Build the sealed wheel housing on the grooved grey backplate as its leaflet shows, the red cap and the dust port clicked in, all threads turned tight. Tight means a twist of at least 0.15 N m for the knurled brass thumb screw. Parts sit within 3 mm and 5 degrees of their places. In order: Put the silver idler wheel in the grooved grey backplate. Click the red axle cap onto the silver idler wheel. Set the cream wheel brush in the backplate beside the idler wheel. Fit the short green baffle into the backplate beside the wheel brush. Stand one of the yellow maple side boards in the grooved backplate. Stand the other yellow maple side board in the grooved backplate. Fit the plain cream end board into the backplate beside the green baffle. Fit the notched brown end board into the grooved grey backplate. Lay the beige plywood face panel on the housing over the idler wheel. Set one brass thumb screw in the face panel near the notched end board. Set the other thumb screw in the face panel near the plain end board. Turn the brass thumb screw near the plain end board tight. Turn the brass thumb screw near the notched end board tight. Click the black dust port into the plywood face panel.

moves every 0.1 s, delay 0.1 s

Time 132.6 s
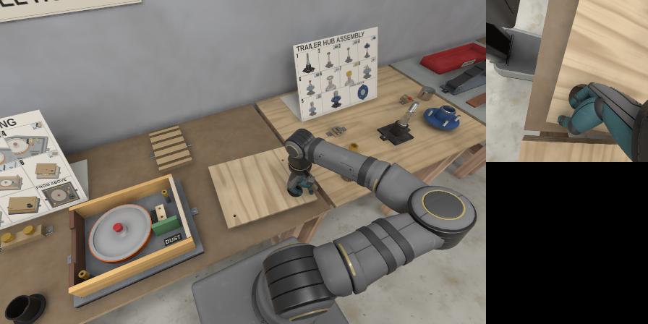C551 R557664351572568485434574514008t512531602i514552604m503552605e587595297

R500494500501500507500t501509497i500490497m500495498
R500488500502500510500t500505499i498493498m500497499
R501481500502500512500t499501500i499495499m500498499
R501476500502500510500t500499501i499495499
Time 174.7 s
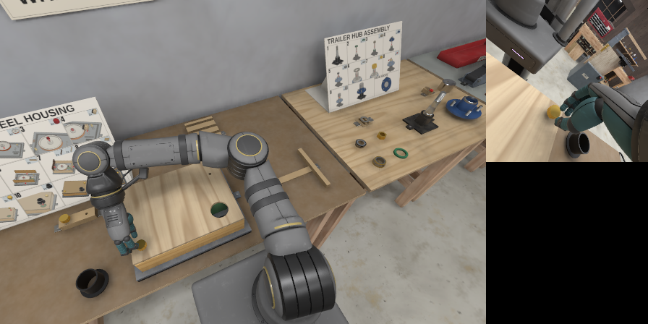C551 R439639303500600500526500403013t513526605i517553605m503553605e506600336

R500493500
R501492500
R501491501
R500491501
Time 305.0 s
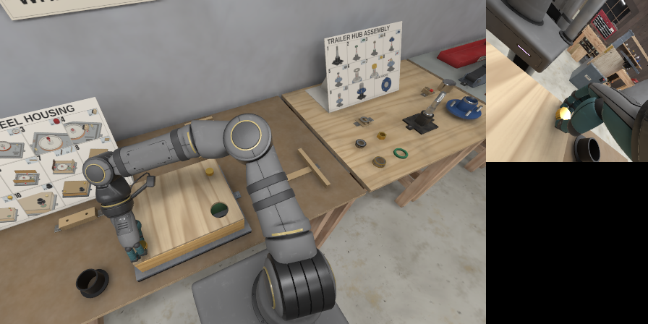C551 R441646302500600500525500403017t511524604i518554605m503553604e507582331

R501499500500537500500
R501499500500537500500
R501499500500537500500
R501499500500537500500
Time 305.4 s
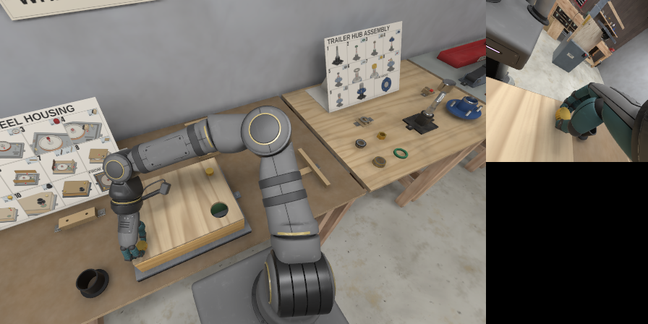C551 R441646302500600500486500401017t510524604i518554605m504553605e516577331

R501499500500538500500
R501499500500538500500t511526490
R501499500500538501500
R501499501500537501500t513525490i498484494
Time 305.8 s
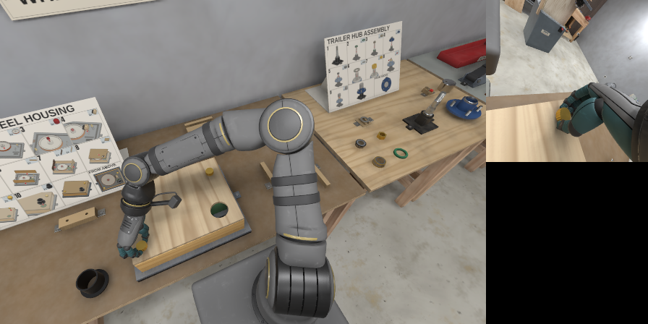C551 R441646302501600500449501414016t508524604i518553605m504554605e524571327

R501499501500537501500t513524491i498485495
R500499501500538500500t514523491
R501499501500537500500t515523492i499485495
R501499501500531500500t516522492i499486495m500494498
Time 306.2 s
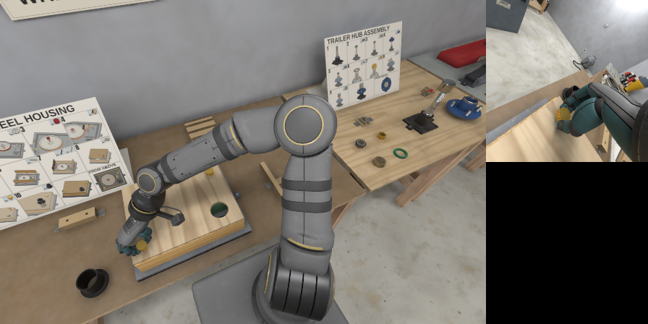C551 R441646302500600500420500441016t507524604i518553605m504553605e529563320

R501499501500523500500t516520493i498487495m500495498
R500499501500517500500t512519494i498488496
R500500502500515500500t511518494i498489496
R500499503500514500500t504517494i498488495m500492497
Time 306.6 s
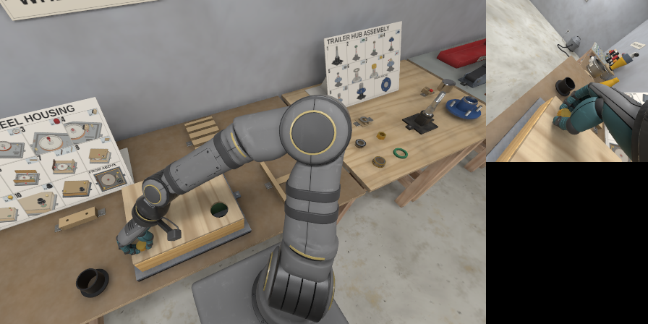C551 R442646302501600500407501463013t519527604i518552605m504555605e530556312

R500499504500513501500t497512496m500492497
Rt493510496i499490496m500493498
Rt493509496
R500499506500502500500
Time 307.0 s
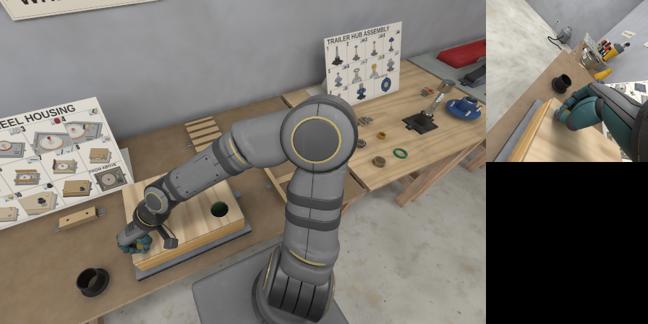C551 R442646301500600500403500475005t522535601i518550604m503555605e529553308

R500499506t493508497i499492497m501494498
Rt493506498
Rt493505498i499493498
R500500502t493503499i500495498m500495498
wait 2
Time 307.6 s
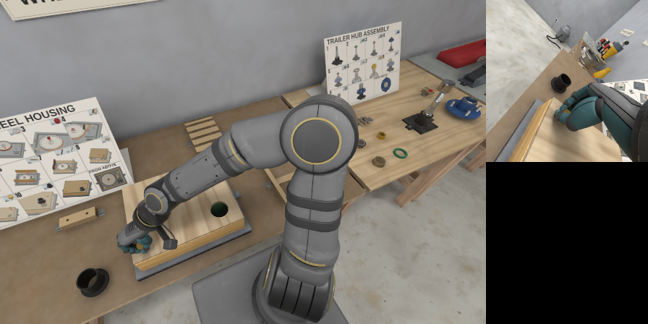C551 R441646301500600499403500476005t522534602i518550604m504555605e529553307

hold
R500500502500500500500
hold
Rt493505498i499494498m500494498
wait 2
R501499504500499500500t494503499i500497499m501496499
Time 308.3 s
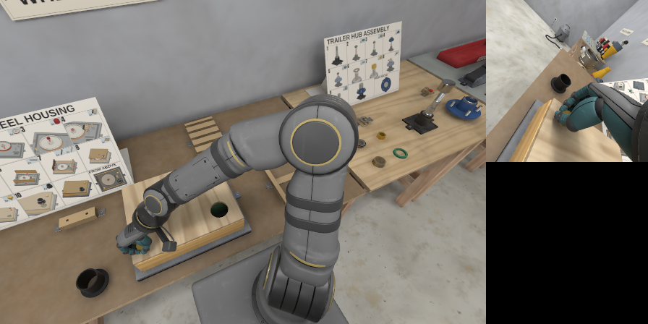C551 R441646301500600500403500477005t520533602i518548604m503554605e528552306

R501499507500497500500t493495501i500504501m501501500
R501499507500493500500t493487502i500510501m501505500
R500499507501488500500t492485502i500511501m500506500
R500499506501475500500t491485502i500510501m500505500
R500499502500459500500t493490501i500504501
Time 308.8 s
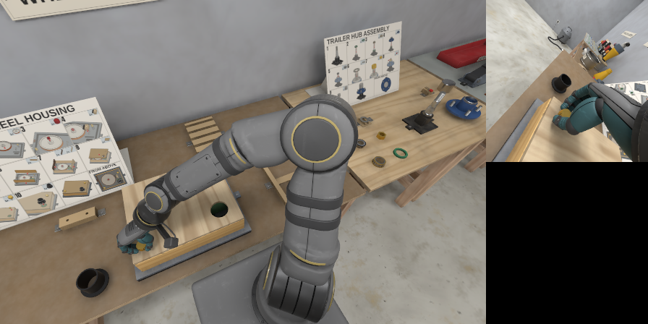C551 R441646302500600500404500472022t517523604i518557605m504559605e529554308

R500499501500445500500t498497500i500501500m500501500
R501500501500437500500t501501500
R501501502500433500500m500499500
R501501501500432500500t501502500
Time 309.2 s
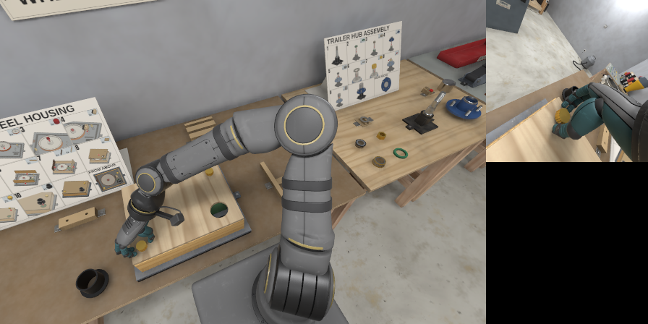C551 R441646302500600500429500430032t511516604i518561605m503561605e528565322

R501500501500432500500
R501500501500433499500
R501500501500433499500
R501500500500433499500
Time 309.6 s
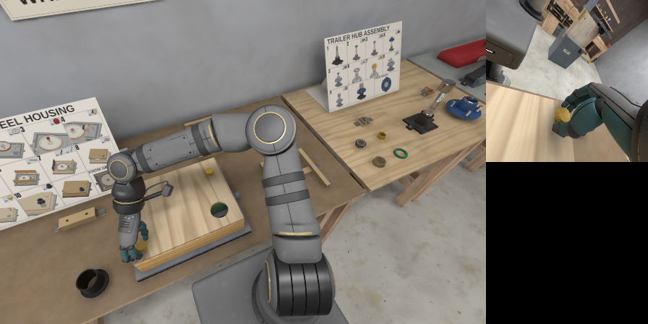C551 R441646302499600500493500400030t512518604i518561605m503560605e516578331

R501500500500445499500
R501499500500464499500
hold
hold
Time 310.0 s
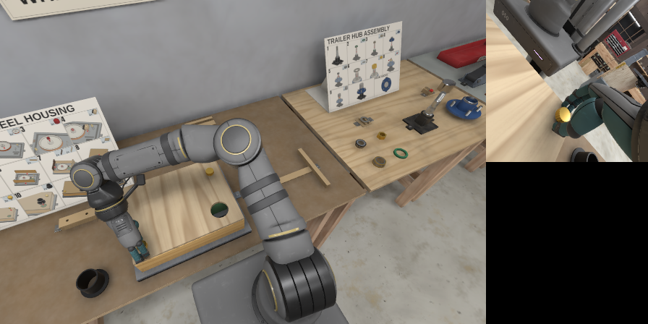C551 R442646302500600500553500415030t512518604i518561605m503560605e502585330

hold
hold
R501499500500501500500t500503500i500497500m500497500
R501499500500503500500t500505500i500495500m500496500
R501500500500504501500m500495500
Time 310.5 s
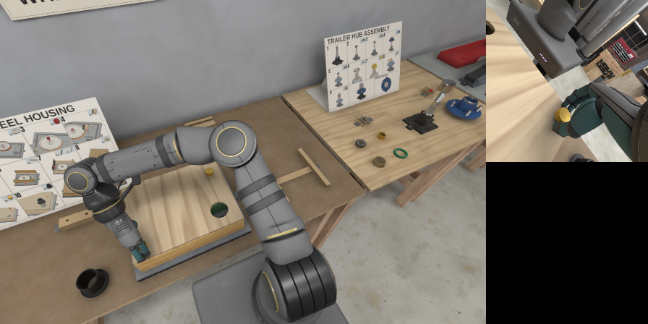C551 R441646302500600500557500418029t512518604i518560605m503560605e500585329

R500500500500506501500t500504500i500495500m500495500
R500500500500511500500t501500500i500499500m500501500
R501499500500518500500t501510497i500495498m500499499
R501499501500526500500t502520494i499489496m500496498
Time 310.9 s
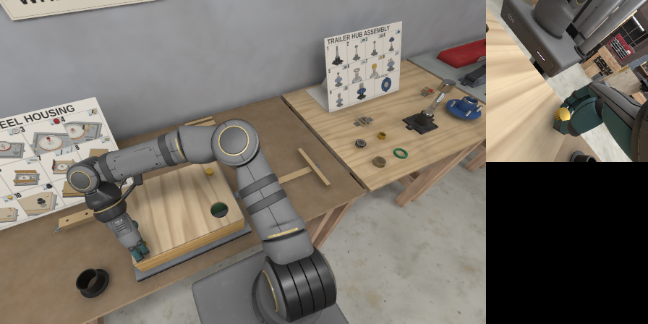C551 R441646302500600500552500415021t512521605i518555605m503555605e502584329

R501499501500532500500t503526490i499484494m500492497
R501499500500535500500m500494498
R501499500500537500500t506525491i499484495m500493498
R501499500500537500500i499484494
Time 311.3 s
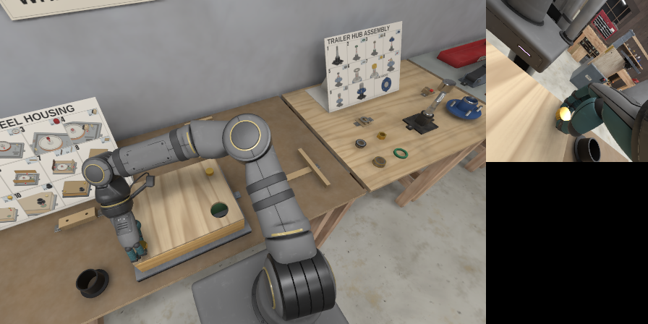C551 R441646302500600501524500403017t509524603i518554605m503554604e508582331

R500499500499537501500t510524491
R500499500499530501500t512525490m501493497
R500499500500523501500t514525491i498486495
R499499500500517500500
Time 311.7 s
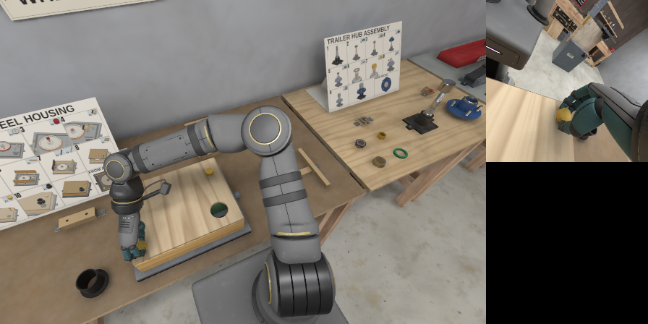C551 R442646302500600500487500401015t505525603i519552604m503554605e517577330

R500500501500494500500t516525490
hold
Rt518525490m500491496
hold
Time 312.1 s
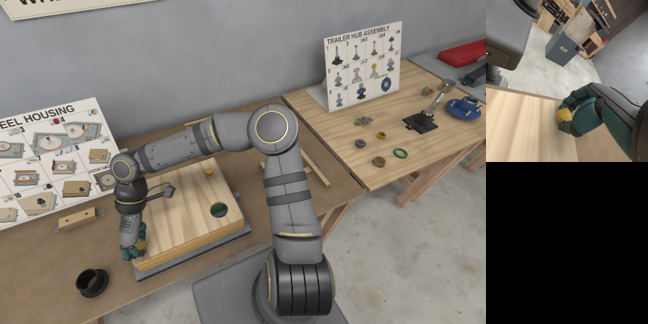C551 R442646302500600500482500402015t505525603i520551605m504554605e518576330

R500500500
R500499500t509513496i498493497m500495498
Rt499500500i500499500m500500501
R500498500t499499500i500501500m500501500
Rt500499500i500502500m500502500
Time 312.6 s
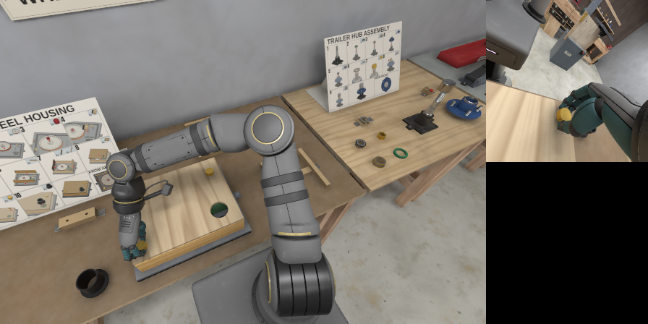C551 R442646302500600500487500401017t506524604i520552605m503555605e517577330

Rt501499500i500502500m500502500
Rt501498500i500502500m500503500
Rt504496500i499505500m500503500
Rt505497500i498505500
Rt505498500i498503500
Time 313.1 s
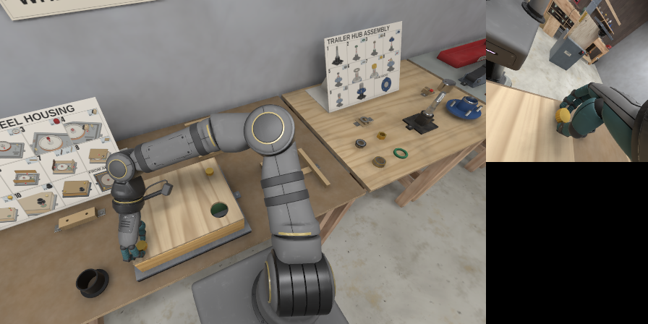C551 R442646302500600500486500401024t507521604i520556605m503558605e517577330

R501496500500503499500t503495500i499505500m500505500
R500488500500507498500t502490500i499510500m500510500
R500483500499512497500t502486500i500515500m500514500
R499483500499518496500t501483500i500517500m500517500
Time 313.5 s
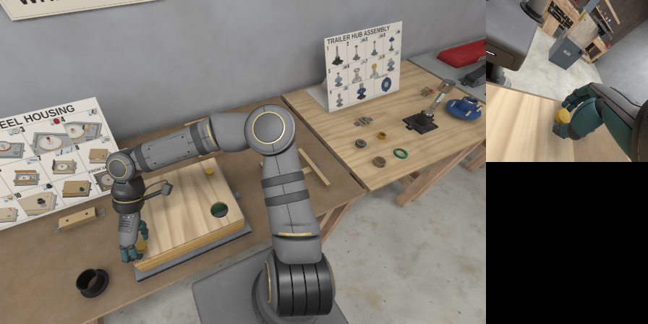C551 R442645302501600500484500401036t511515604i518564605m503564605e517576330

R498487499498522495500t501487500i500513500m500513500
R496490498498525494500
R495493498497526494500
R495494498497526494500
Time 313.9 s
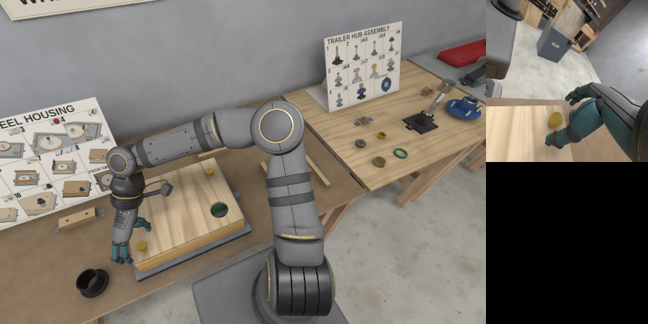C551 R441641302506600498464500407070t513498604i518581605m503581605e520571327

R495495498496526494500
R494496498496526495500
R493497497495526495500
R493498496495527495500
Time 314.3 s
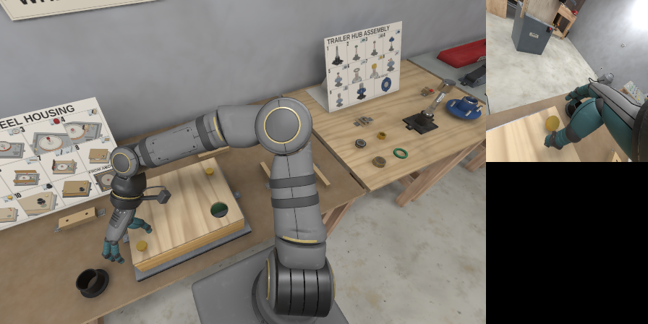C551 R439639301511599492439500420071t513498604i518582605m503581605e522567324

R493499496495527496500
R493500496495527496500
R493500496495526497500
R492501496494526497500
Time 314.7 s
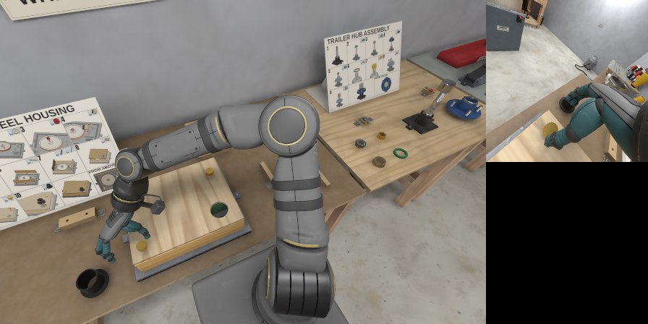C551 R437639299512598484419500441071t513498604i518582605m503581605e523563321

R492501496494526497500
R492501495493526498500
R492502495493526498500
R492502495493526499500
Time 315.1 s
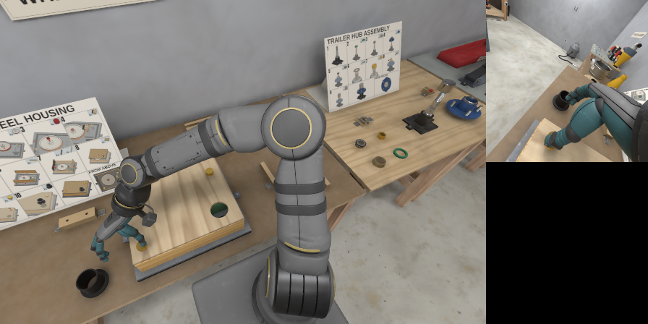C551 R434639297510596474406500466071t513498604i518582605m503581605e524560317

R492503495494526499500
R492503494494526499500
R492503494493526500500
R492503494493526501500
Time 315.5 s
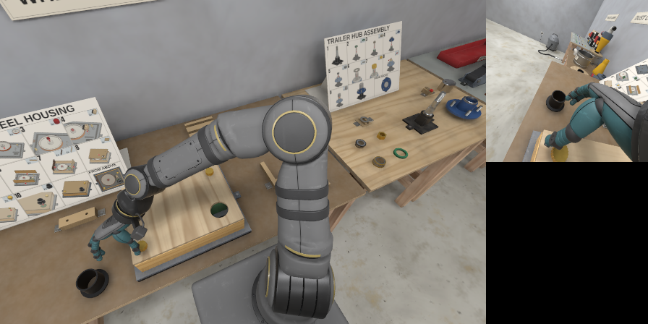C551 R432640295503594466400500493071t513498604i518582605m503582605e524557312

R492504494493526501500
R492504494493526501500
R491504494494526502500
R492504494494527502500
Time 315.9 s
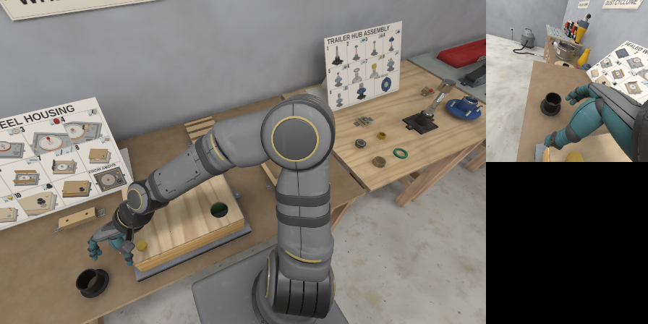C551 R428641293492591460402500521071t513498604i518582605m503582605e523554308

R492505494494527503500
R492505494494526503500
R492505494494526504500
R493505494495526504500
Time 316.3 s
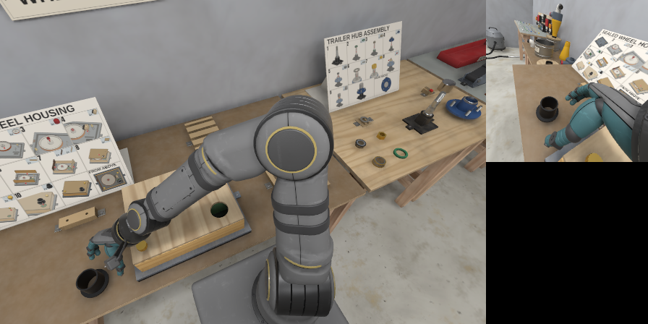C551 R425642291478588458412501548071t513498604i518582605m503582605e520552303

R493505494495526504500
R493505493495526505500
R492506493495526505500
R493506494496526506500
